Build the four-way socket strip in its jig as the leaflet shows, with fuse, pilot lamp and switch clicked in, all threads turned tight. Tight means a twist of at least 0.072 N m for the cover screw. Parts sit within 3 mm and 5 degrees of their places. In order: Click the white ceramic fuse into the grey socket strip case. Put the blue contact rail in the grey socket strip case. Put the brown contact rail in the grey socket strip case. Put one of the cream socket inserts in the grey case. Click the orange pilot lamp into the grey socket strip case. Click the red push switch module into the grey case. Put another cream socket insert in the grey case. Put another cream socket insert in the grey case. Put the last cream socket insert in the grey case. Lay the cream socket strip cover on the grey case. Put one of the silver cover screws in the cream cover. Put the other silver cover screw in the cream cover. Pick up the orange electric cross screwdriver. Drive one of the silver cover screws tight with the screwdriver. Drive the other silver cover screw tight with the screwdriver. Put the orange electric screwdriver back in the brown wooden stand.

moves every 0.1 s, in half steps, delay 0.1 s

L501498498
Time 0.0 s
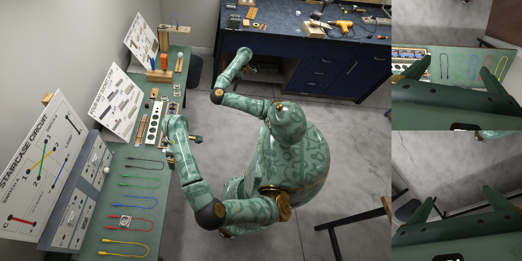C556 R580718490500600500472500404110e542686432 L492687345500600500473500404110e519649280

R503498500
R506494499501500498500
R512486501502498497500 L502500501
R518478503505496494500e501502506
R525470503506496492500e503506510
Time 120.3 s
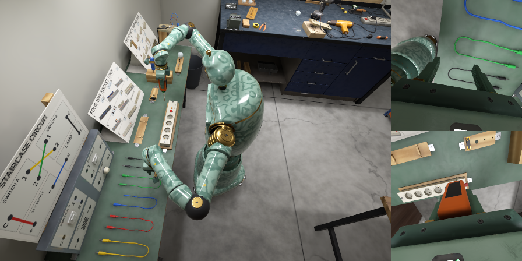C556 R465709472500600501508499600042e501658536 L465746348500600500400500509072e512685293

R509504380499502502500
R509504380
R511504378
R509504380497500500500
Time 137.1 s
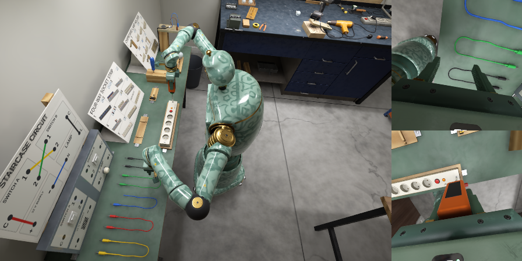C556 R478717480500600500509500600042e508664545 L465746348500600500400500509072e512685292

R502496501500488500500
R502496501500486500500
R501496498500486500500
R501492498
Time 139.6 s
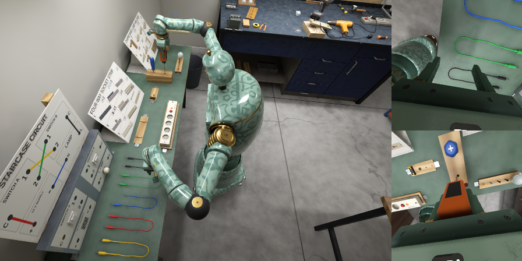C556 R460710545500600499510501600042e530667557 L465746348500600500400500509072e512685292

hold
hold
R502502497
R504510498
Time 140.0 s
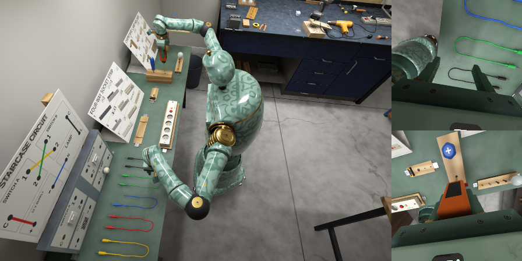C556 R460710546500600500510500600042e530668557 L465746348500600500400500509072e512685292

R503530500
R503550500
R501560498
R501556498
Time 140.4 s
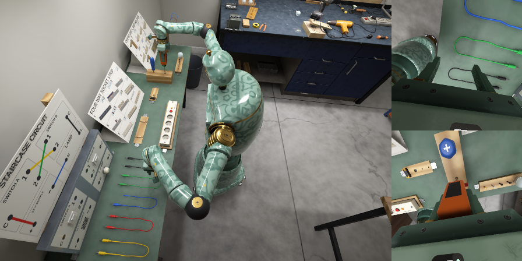C556 R460719546500600500510500600042e530671559 L465746348500600500400500509072e512685292

R503542500
R503526500
R501510498
hold
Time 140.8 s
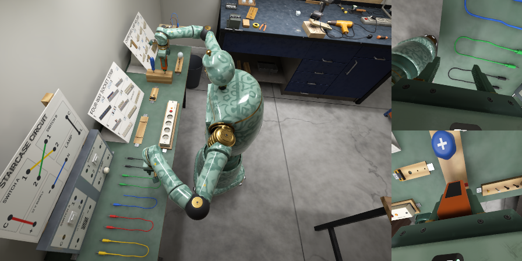C556 R460728546500600500510500600042e531675560 L465746348500600500400500509072e512685292

R501498498
hold
R501498498500500500533
hold
hold
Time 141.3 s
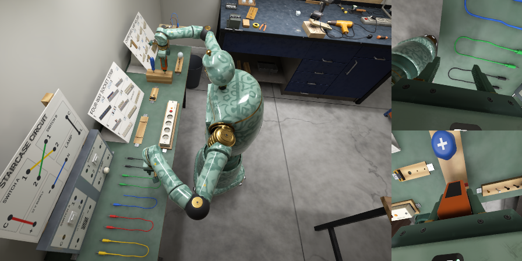C556 R460728546500600500510500600059e530675560 L465746348500600500400500509072e512685292

R502500501
R502496501
R502472501
R500444500
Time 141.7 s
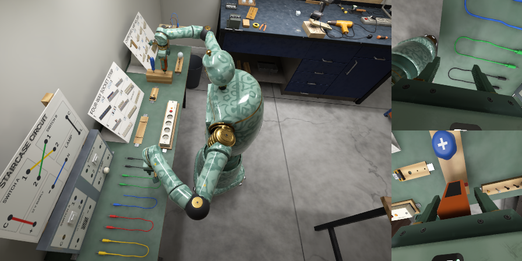C556 R460727546500600500510500600075e531675560 L465746348500600500400500509072e512685292

R501424498
R504416498500500500506
R512422491
R526436482500500500519
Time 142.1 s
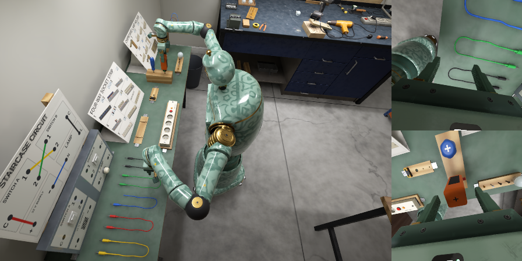C556 R461712545500600500510500600081e530670558 L465746348500600500400500509072e512685292

R549458467
R569478454501500498510
R565490456
R548494466
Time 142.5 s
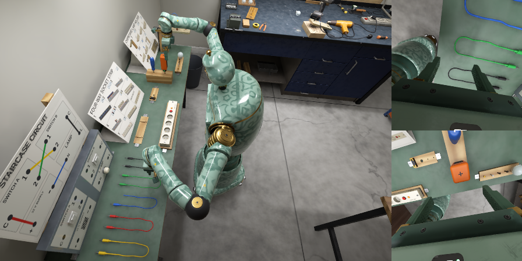C556 R470702539499600501509499600110e536668559 L465746348500600500400500509072e512685292

R526498482
R509500494
R501500498498500499500
hold
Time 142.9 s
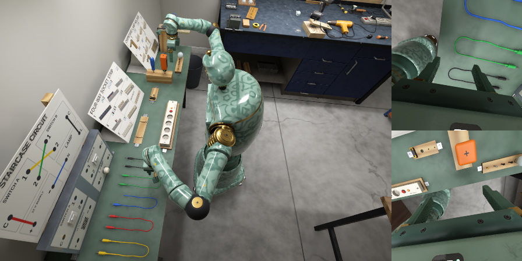C556 R477702534500600501509499600110e539670560 L465746348500600500400500509072e512685292

hold
hold
hold
hold
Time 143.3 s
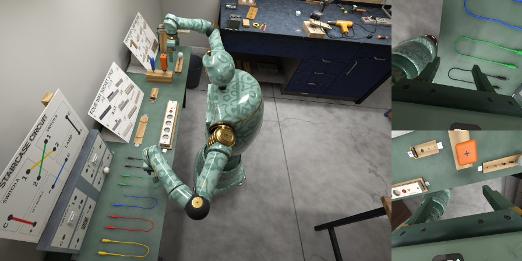C556 R477702534500600500509500600110e539669560 L465746348500600500400500509072e512685292

hold
hold
hold
hold
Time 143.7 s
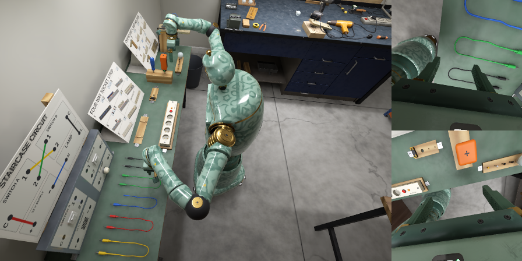C556 R477702534500600500509500600110e539669560 L465746348500600500400500509072e512685292

done
